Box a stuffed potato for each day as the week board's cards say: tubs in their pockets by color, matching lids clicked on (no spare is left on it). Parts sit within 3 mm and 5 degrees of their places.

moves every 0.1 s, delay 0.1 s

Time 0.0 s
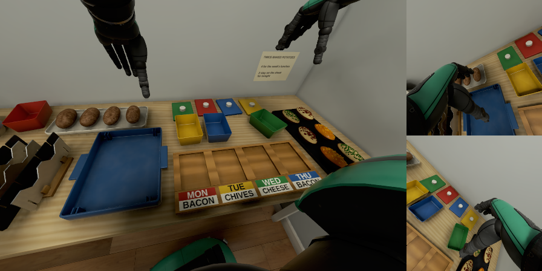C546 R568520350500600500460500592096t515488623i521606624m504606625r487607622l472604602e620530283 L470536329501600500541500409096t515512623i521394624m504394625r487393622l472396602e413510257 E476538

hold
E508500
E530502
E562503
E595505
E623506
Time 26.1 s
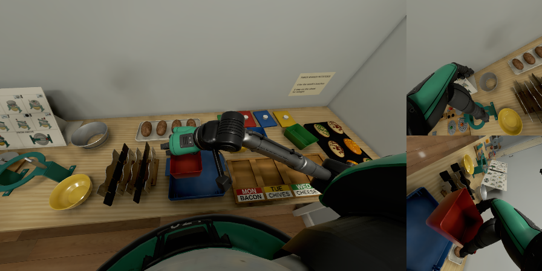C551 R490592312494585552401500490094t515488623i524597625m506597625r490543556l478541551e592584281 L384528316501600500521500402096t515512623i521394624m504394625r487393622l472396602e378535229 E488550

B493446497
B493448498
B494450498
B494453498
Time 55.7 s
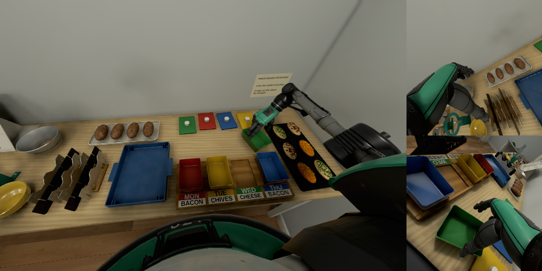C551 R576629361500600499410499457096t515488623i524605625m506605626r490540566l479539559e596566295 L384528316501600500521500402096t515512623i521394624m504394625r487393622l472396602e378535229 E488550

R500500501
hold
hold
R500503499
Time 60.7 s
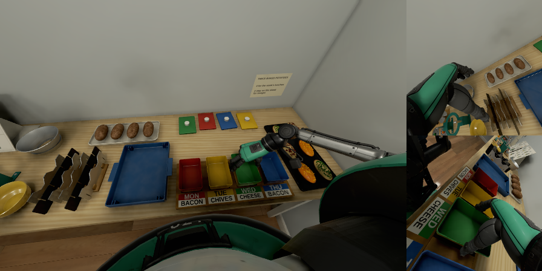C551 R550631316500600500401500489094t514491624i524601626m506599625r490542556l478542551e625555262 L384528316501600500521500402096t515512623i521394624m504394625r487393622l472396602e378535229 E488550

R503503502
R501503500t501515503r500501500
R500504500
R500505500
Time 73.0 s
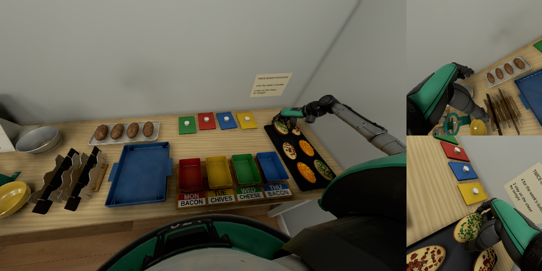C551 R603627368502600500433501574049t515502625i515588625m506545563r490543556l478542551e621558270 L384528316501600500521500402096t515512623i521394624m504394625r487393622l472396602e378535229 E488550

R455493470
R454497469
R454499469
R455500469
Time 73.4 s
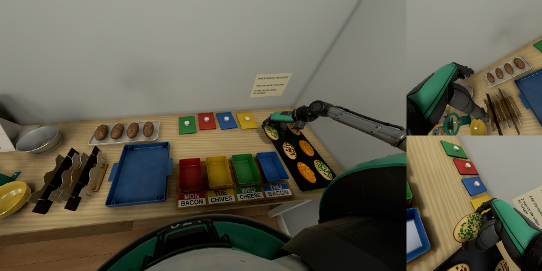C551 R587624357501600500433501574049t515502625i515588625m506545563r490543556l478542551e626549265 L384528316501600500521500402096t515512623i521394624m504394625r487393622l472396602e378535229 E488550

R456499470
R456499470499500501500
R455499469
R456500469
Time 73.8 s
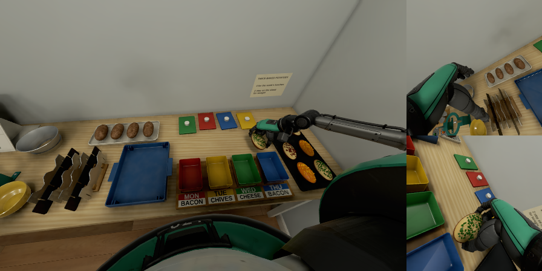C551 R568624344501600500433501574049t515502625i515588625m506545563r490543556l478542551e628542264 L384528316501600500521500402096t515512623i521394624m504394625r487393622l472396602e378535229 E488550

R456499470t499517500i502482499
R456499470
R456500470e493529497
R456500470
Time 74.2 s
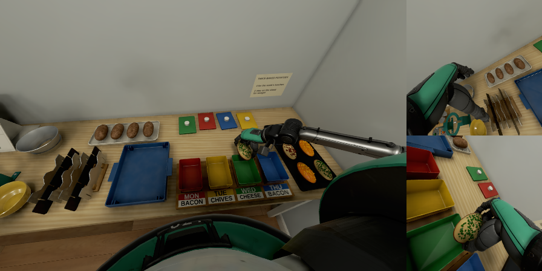C551 R549624331501600499433501574049t515502625i515588625m506545563r490543556l478542551e627549262 L384528316501600500521500402096t515512623i521394624m504394625r487393622l472396602e378535229 E488550

R457499471
R460500473
R464501476
R473504481
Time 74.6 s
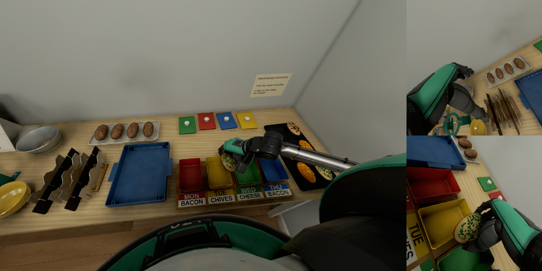C551 R530625319501600499433501574049t514502625i516588625m506545563r490543556l478542551e621565261 L384528316501600500521500402096t515512623i521394624m504394625r487393622l472396602e378535229 E488550

R482506487
R490504494
R497501498
hold
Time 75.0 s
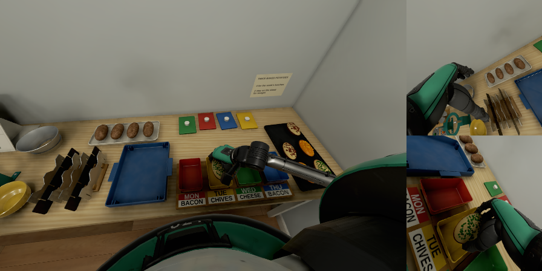C551 R521627313501600499433501574049t514502625i516588625m506545563r490543556l478542551e615574260 L384528316501600500521500402096t515512623i521394624m504394625r487393622l472396602e378535229 E488550

Rt501518500
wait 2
R500500500
hold
R500500499
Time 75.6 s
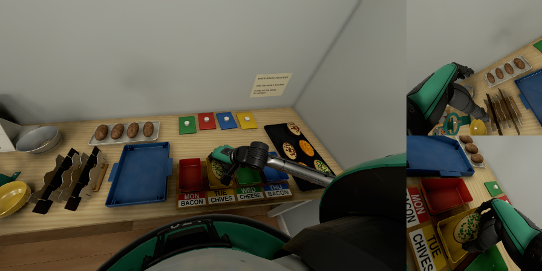C551 R521627313501600499433501574049t515502625i516588625m506545563r490543556l478542551e615574259 L384528316501600500521500402096t515512623i521394624m504394625r487393622l472396602e378535229 E488550

hold
R500500500
hold
R500501501t502517500
R501504502500503500500
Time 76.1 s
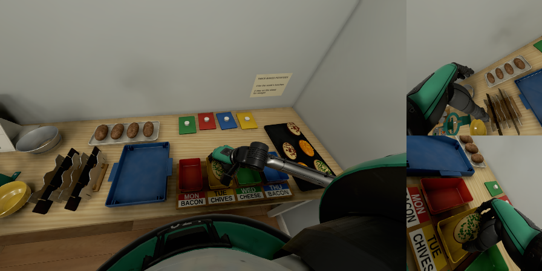C551 R521627313501600499433501574049t515502625i516588625m506545563r490543556l478542551e615574259 L384528316501600500521500402096t515512623i521394624m504394625r487393622l472396602e378535229 E488550

R501510503500505500500
R500520502500504500500
R500525502
R500523501
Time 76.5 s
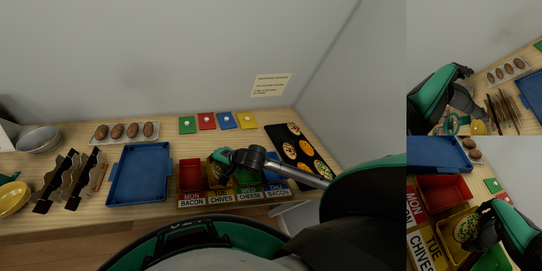C551 R521632314501600499437501577049t516502625i516588625m506545563r490543556l478542551e613577258 L384528316501600500521500402096t515512623i521394624m504394625r487393622l472396602e378535229 E488550

R500518500
R500513499
R500507500
hold
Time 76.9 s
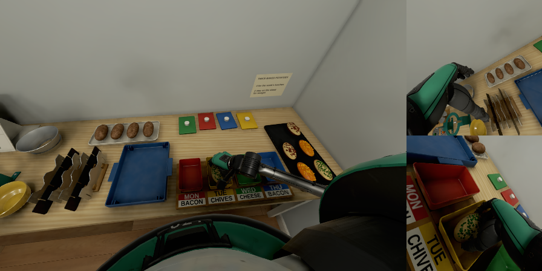C551 R521641314501600499437501577049t516502625i516588625m506545563r490543556l478542551e612579256 L384528316501600500521500402096t515512623i521394624m504394625r487393622l472396602e378535229 E488550

R500500500
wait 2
Rt499511500i500490500
Rt500502500i500498500
Rt500499500i500501500
Rt500499500i500501500
Rt500498500i500501500
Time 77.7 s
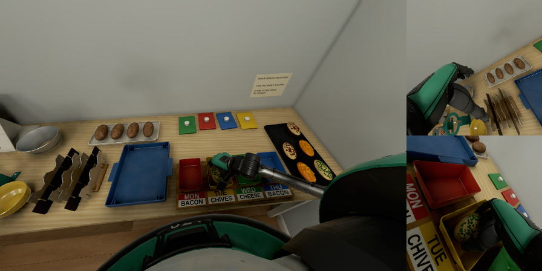C551 R521641314501600499437501578053t516499624i515590625m506545563r490543556l478542551e611580256 L384528316501600500521500402096t515512623i521394624m504394625r487393622l472396602e378535229 E488550

Rt500498500i500502500
Rt500493500i500510500m500499503r500498502l500499502
Rt500492500i500511500m500499507r500499504l500499503
Rt499496500i500507500m500498507r500497505l501498505
Rt499500500i500501500m500500506r500499506l500499503
R500497500m500500505r500500504l501498503
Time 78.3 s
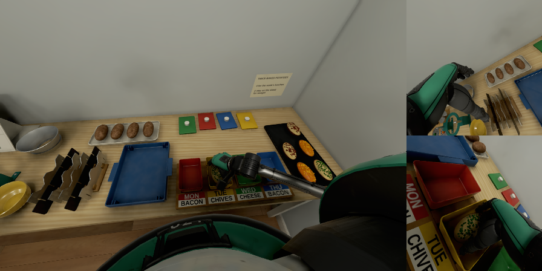C551 R521641314501600499437501578065t516492624i515601625m506543570r490540560l478540555e611580256 L384528316501600500521500402096t515512623i521394624m504394625r487393622l472396602e378535229 E488550

R500489500r500500504l501498503
R501478500l501499503
R500467500r500500502
R502459500500501500500
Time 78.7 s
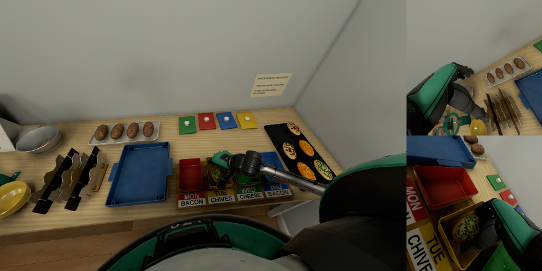C551 R522635314501600499437501578064t515493624i515600625m506543574r490540565l479539559e613577257 L384528316501600500521500402096t515512623i521394624m504394625r487393622l472396602e378535229 E488550

R505454501500503500500l500500501
R515459504500506500500
R530476510500512500500
R543493514499517500500
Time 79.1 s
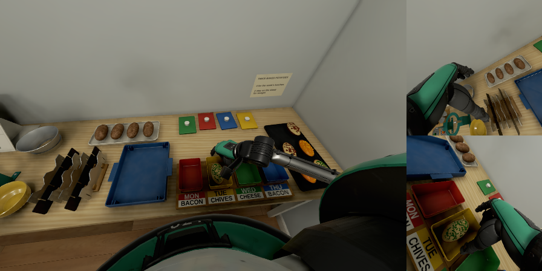C551 R525618315500600500441500581064t515493624i515600625m506543574r490541566l479539559e617571260 L384528316501600500521500402096t515512623i521394624m504394625r487393622l472396602e378535229 E488550

R548500515499519500500
R546501515500518499500
R540500513500516499500
R534500512500514499500e509471497
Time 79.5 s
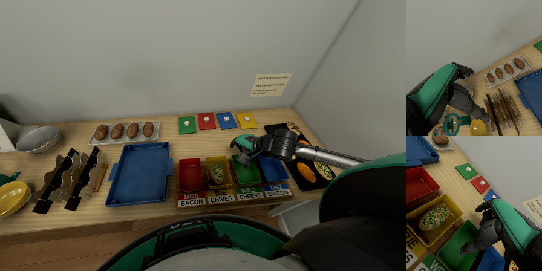C551 R546616322500600500467500594064t515493624i515600625m506543574r490541566l479539560e628549258 L384528316501600500521500402096t515512623i521394624m504394625r487393622l472396602e378535229 E488550

R534500512500514500500e504498480
R542500514501517500500e501515466
R548499515501519499500e498518466
R549499516501519499500e497515473
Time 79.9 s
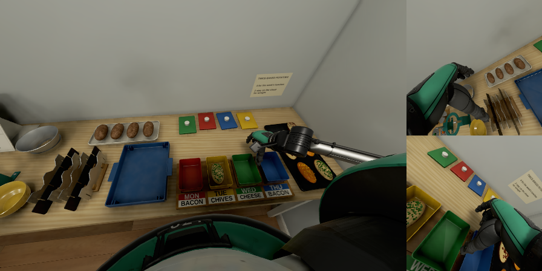C551 R563616327500600500490500599064t515493624i515600625m506543574r490541566l479539560e629551246 L384528316501600500521500402096t515512623i521394624m504394625r487393622l472396602e378535229 E488550

R549500517500519499500
R548500517500519499500
R547499517501519499500
R547500516501519499500e498504497
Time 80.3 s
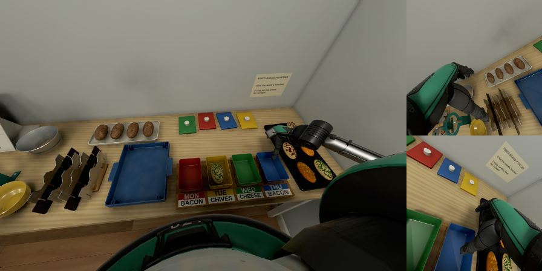C551 R584616334500600500518500598064t515493624i515600625m506543574r490541566l479539560e627556239 L384528316501600500521500402096t515512623i521394624m504394625r487393622l472396602e378535230 E488550

R547500516500519499500
R548500516500519499500
R546503516501518499500
R544510514500517499500e500500510
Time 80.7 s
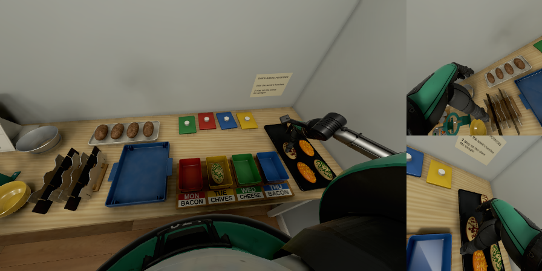C551 R604616341500600500545500589064t515493624i515600625m506543574r490541566l479539560e627557241 L384528316501600500521500402096t515512623i521394624m504394625r487393622l472396602e378535230 E488550

R533520511500513499500e501498512
R515532505e499501511
R503535501501502500500e498505508
R500528500
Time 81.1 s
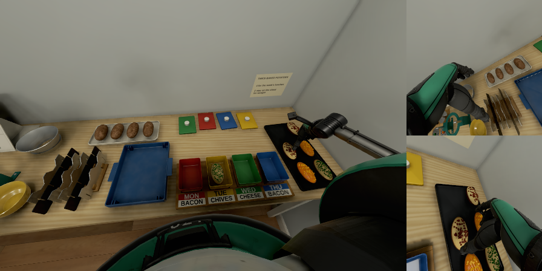C551 R615625344501600500558499582064t515493624i515600625m506543574r490541566l479539560e627557244 L384528316501600500521500402096t515512623i521394624m504394625r487393622l472396602e378535229 E488550

R499518499
R499507499
hold
hold
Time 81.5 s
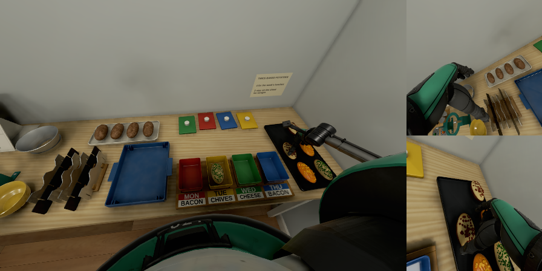C551 R615633344501600501558499581064t515493624i515600625m506543574r490541566l479539560e626559246 L384528316501600500521500402096t515512623i521394624m504394625r487393622l472396602e378535230 E488550

R502507499499501499500
R504514498498503499500
R503518498
R501520499
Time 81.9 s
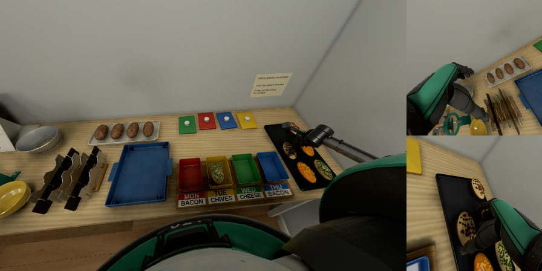C551 R616636344502600499560500580064t515493624i515600625m506543574r490541566l479539560e625560247 L384528316501600500521500402096t515512623i521394624m504394625r487393622l472396602e378535230 E488550

R500517499
R500511500
R500505500
R500501500
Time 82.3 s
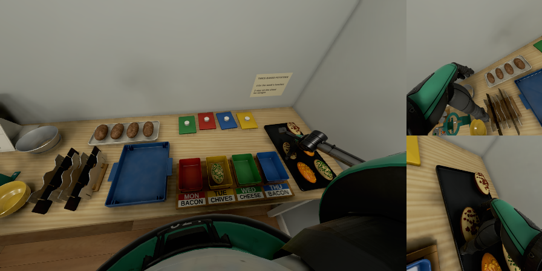C551 R617644344502600499560500580064t515493624i515600625m506543574r490541566l479539560e623564247 L384528316501600500521500402096t515512623i521394624m504394625r487393622l472396602e378535230 E488550

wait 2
Rt500503500i500496500
Rt500505500i500494500
Rt500505500i500495500
Rt500505500i500495500
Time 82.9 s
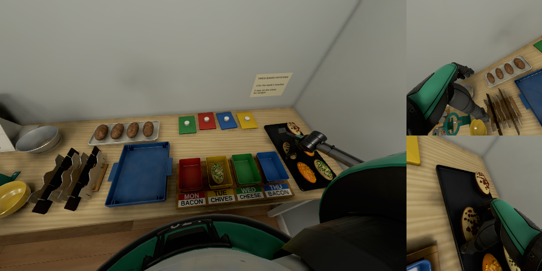C551 R617644343502600499560500580057t515497624i515595625m506543574r490541566l479539560e623564247 L384528316501600500521500402096t515512623i521394624m504394625r487393622l472396602e378535230 E488550

Rt500505500i500495500
Rt500505500i500495500
Rt500505500i500495500
Rt499500500i500495500
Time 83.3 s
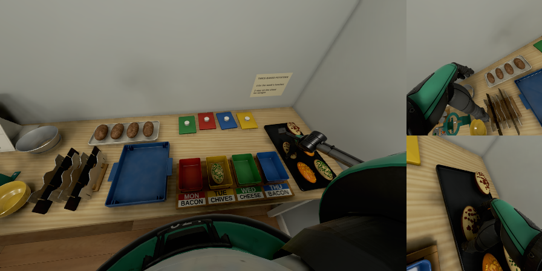C551 R617644343502600499560500580050t515502624i515590625m506543574r490541566l479539560e623564247 L384528316501600500521500402096t515512623i521394624m504394625r487393622l472396602e378535230 E488550

Rt500505500
Rt500512501i500489501m500500498r500500498l500501498
Rt501520500i500484500m500500497r500500497l501500497
Ri501483500m500500497l501500497
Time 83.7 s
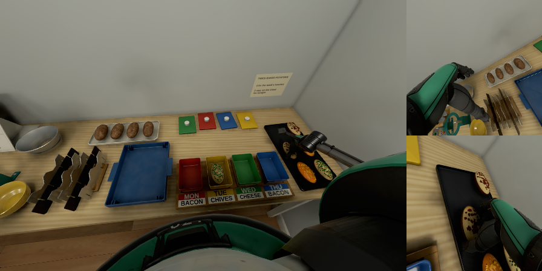C551 R617644343502600499560500580046t515504625i515587626m506543572r490541564l479539558e623564247 L384528316501600500521500402096t515512623i521394624m504394625r487393622l472396602e378535230 E488550

Rt501519499i501482499m500500497r500500497l501501497
Rm500500497r500500497l501500497
Rm500500497l500500498
Rt502517500m500500497r500500497l500500498
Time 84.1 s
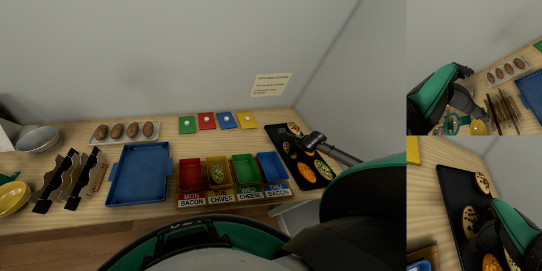C551 R617644343502600499560500580045t515505624i515586625m507543568r490540560l479539554e623564247 L384528316501600500521500402096t515512623i521394624m504394625r487393622l472396602e378535230 E488550

hold
Rm500500497r500501497l500501498
hold
R500499500
Rt501518499i501484499m500501498r499501499l500501499
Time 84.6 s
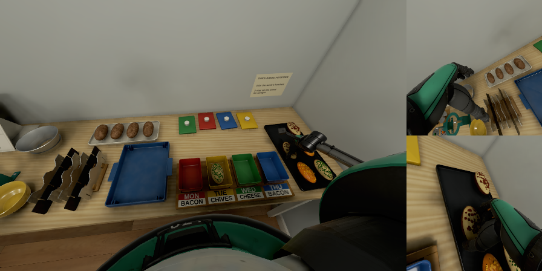C551 R617644343502600499560500580045t515504624i515586625m507543565r491541557l479540552e623564247 L384528316501600500521500402096t515512623i521394624m504394625r487393622l472396602e378535230 E488550

hold
hold
R500499500t501518500m500501499r500501499l500501499
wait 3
R500497500
R500493500
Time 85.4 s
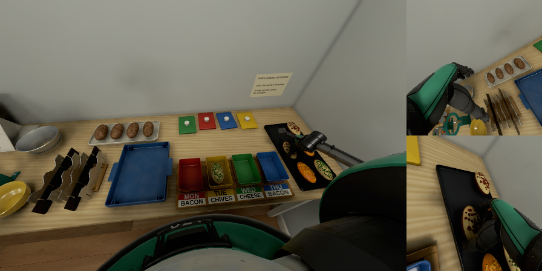C551 R617644343502600499560500580046t515505624i515586625m507545563r490543556l478542551e623564247 L384528316501600500521500402096t515512623i521394624m504394625r487393622l472396602e378535230 E488550

R499486499e505489500
R498478499
R492471494
R484466488500499500500
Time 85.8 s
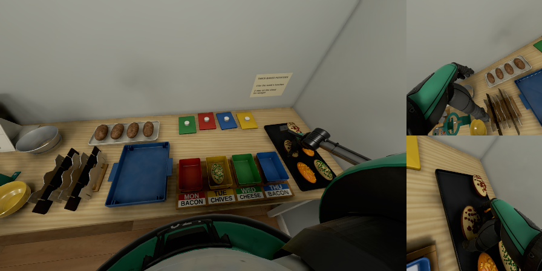C551 R616637343502600499560500580046t515505624i515586625m507545563r490543556l478542551e626560246 L384528316501600500521500402096t515512623i521394624m504394625r487393622l472396602e378535229 E488550

R474468481500497500500
R465476474499497500500
R460486470499497500500e499502483
R457494468500496501500e498501486
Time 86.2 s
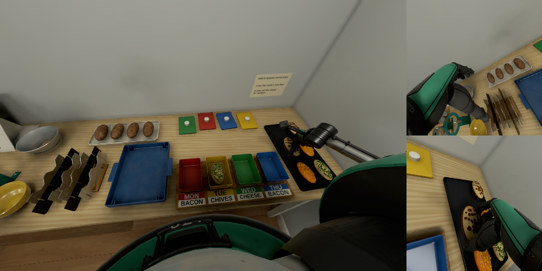C551 R604625334502600499558500582046t515505624i515586625m507545563r490543556l478542551e626559238 L384528316501600500521500402096t515512623i521394624m504394625r487393622l472396602e378535230 E488550

R459499469500496501500
R463501473499496500500
R470503478499497500500
R479505485e500502500
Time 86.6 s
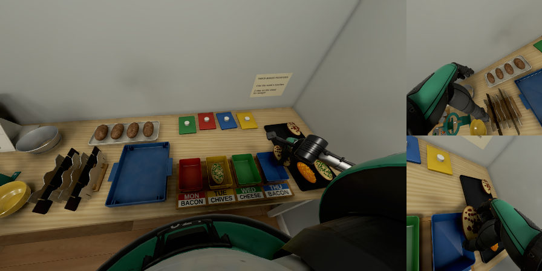C551 R589625323502600499553499585046t515505624i515586625m507545563r490543556l478542551e625560235 L384528316501600500521500402096t515512623i521394624m504394625r487393622l472396602e378535230 E488550

R488505491500499501500e500500501
R495502496
R499500499
hold
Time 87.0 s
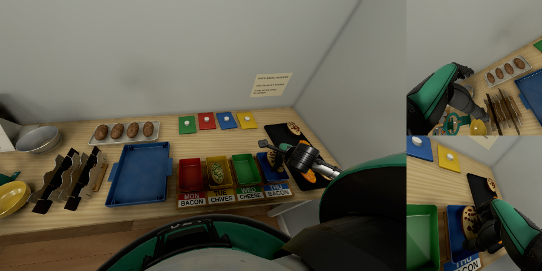C551 R582626318501600500552500586046t515505624i515586625m507545563r490543556l478542551e625560234 L384528316501600500521500402096t515512623i521394624m504394625r487393622l472396602e378535229 E488550

hold
hold
R499505500500502500500
R498511499500504500500
R499519499
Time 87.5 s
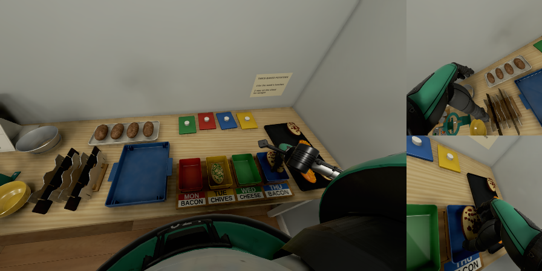C551 R582628318501600499553500585046t515505624i515586625m507545563r490543556l478542551e624562235 L384528316501600500521500402096t515512623i521394624m504394625r487393622l472396602e378535230 E488550

R500524500500502500500
R500523500e496508504
R500519499
R500513500
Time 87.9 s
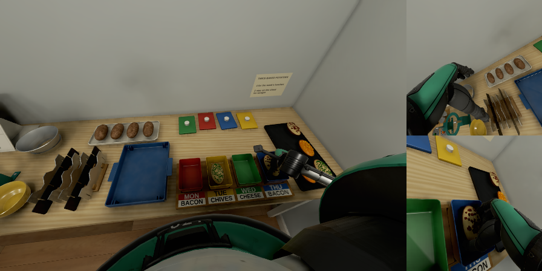C551 R582637318501600499556500583046t515505624i515586625m507545563r490543556l478542551e623565236 L384528316501600500521500402096t515512623i521394624m504394625r487393622l472396602e378535229 E488550

R500508500
R500504500
hold
hold
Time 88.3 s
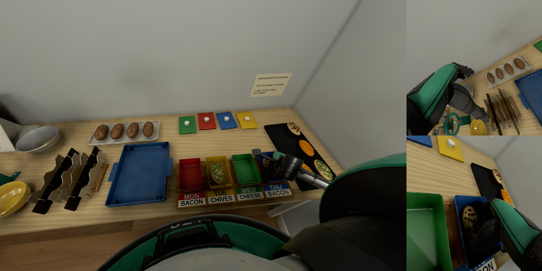C551 R582641318501600499555500583046t515505624i515586625m507545563r490543556l478542551e622567236 L384528316501600500521500402096t515512623i521394624m504394625r487393622l472396602e378535230 E488550

Rt501513500i501487500
Rt500504500i500496500
Rt500499500i500501500
Rt500499500i500501500
Rt500499500i500501500
Rt500498500i500502500
Rt500495500i500507500m500499502r500499501l500499501
Rt500489500i500512500m500499506r500497503
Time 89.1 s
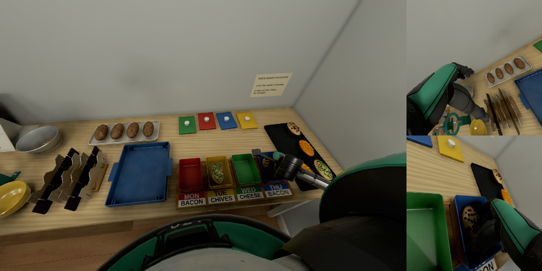C551 R582641318501600499555500583051t515501624i515590625m507545563r490543556l478542551e622567236 L384528316501600500521500402096t515512623i521394624m504394625r487393622l472396602e378535229 E488550

Rt500492500i500509500r500498506l501498505
Rt500497500m500500506l501499504
R500499500t501501500m500500506r500500503l501499506
R500492500r500500502l500499504
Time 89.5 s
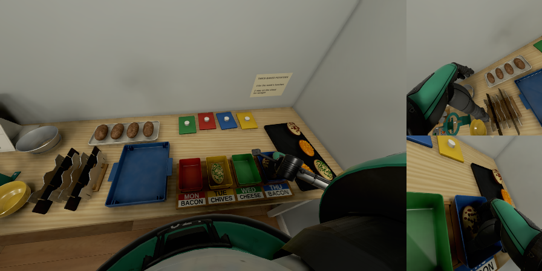C551 R582641318501600499555500583064t514493624i515599626m507544569r490540561l479540555e622567236 L384528316501600500521500402096t515512623i521394624m504394625r487393622l472396602e378535230 E488550

R500484500m500500503r500500502l500499504
R500474500r500500502l500500502
R500467499r500500502e507485500
R504461501r500500502
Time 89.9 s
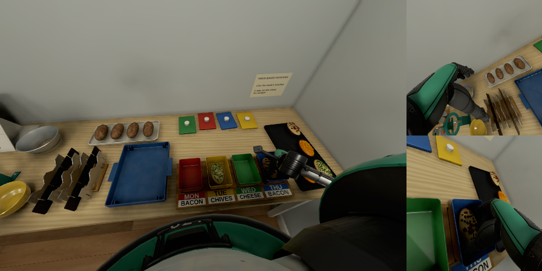C551 R582633318501600500555500583063t515494624i515600625m507544574r490540564l478539559e624562236 L384528316501600500521500402096t515512623i521394624m504394625r487393622l472396602e378535229 E488550

R510461505
R523477512
R536496519500501499500
R543507523e501498498
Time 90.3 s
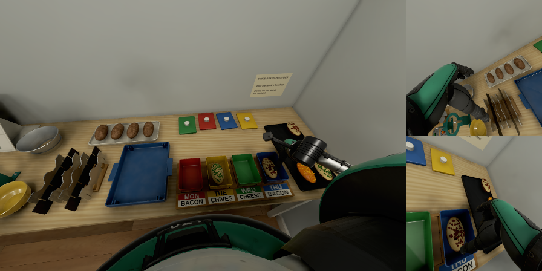C551 R589620322501600499556500583063t515494624i515600625m507544574r490540566l479539560e625559233 L384528316501600500521500402096t515512623i521394624m504394625r487393622l472396602e378535229 E488550

R545509524500501500500e502496502
R545509523500502500500e502497505
R544508523e502497508
R544509522e503496511
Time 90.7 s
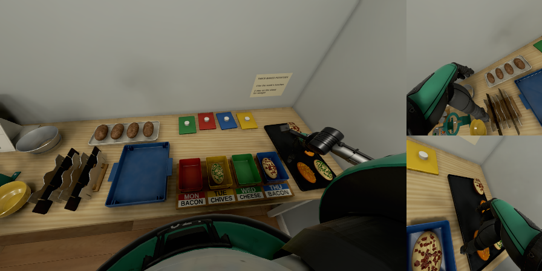C551 R606624330501600499557501582063t515494624i515600625m507544574r490540566l479539560e626558234 L384528316501600500521500402096t515512623i521394624m504394625r487393622l472396602e378535229 E488550

R544508522501501499500e503495514
R544509522501502499500e503495517
R543508522e503494519
R539508520500501500500e503493520
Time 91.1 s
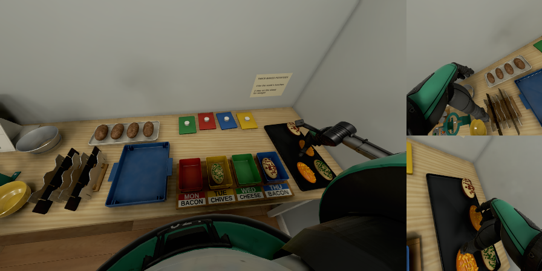C551 R625628340502600499559500581063t515494624i515600625m507544574r490540566l479539560e627556240 L384528316501600500521500402096t515512623i521394624m504394625r487393622l472396602e378535229 E488550

R532508517500501500500e502493519
R523509512501501499500e501495515
R514509506501501499500
R506507502
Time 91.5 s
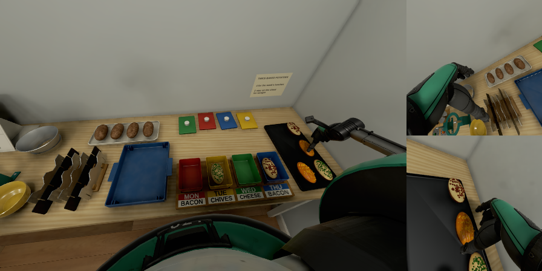C551 R640632347502600499560500580063t515494624i515600625m507544574r490540566l479539560e628552249 L384528316501600500521500402096t515512623i521394624m504394625r487393622l472396602e378535229 E488550

hold
hold
hold
hold
hold
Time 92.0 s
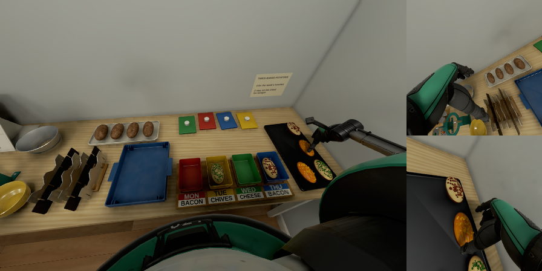C551 R641633348502600499560499580063t515494624i515600625m507544574r490540566l479539560e628553249 L384528316501600500521500402096t515512623i521394624m504394625r487393622l472396602e378535230 E488550

R499501500
hold
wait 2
R499502499500498500500
R499505499500496500500
